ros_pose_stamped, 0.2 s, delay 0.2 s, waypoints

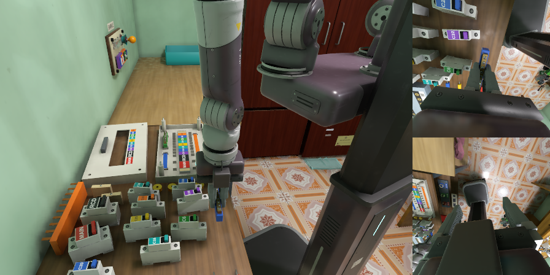R 386 -144 371, 0 0 -100, 0 -100 0, 94. L -34 417 95, 0 -1 -100, -39 -92 1, 13. Base. Camera -372 629 502, 75 -40 -52, -46 -89 2
right_pose: {position: {x: 0.3858, y: -0.1441, z: 0.3709}, orientation: {x: 1.000, y: 0.000, z: 0.000, w: 0.001}}
right_gripper: {position: 0.0940}
left_pose: {position: {x: -0.0343, y: 0.4167, z: 0.0952}, orientation: {x: 0.980, y: -0.198, z: 0.000, w: 0.004}}
left_gripper: {position: 0.0129}
base: {forward: 0.0000, left: 0.0000, turn_left: 0.000}

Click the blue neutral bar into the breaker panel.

right_pose: {position: {x: 0.3868, y: -0.1434, z: 0.3708}, orientation: {x: 1.000, y: 0.000, z: 0.000, w: 0.000}}
left_pose: {position: {x: 0.0597, y: 0.4243, z: 0.1152}, orientation: {x: 0.981, y: -0.194, z: 0.002, w: 0.003}}
left_gripper: {position: 0.0000}
base: {forward: 0.0001, left: -0.0005, turn_left: 0.000}
